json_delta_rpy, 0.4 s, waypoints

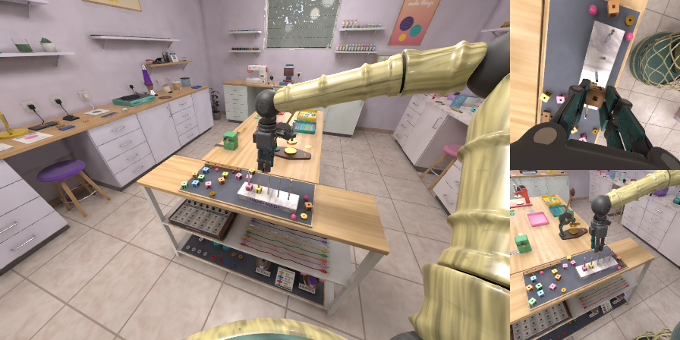R 677 -178 199, -1 0 -100, -84 55 0, 27. Base. Head -12 36. Camera 136 -19 578, 79 -17 -59, -21 -98 0

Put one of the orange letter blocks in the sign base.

{"arm": {"position": {"x": -7.8, "y": -13.3, "z": -17.5}, "rotation": {"roll": 0.0, "pitch": 0.0, "yaw": 0.5}, "grip": 0.00}}
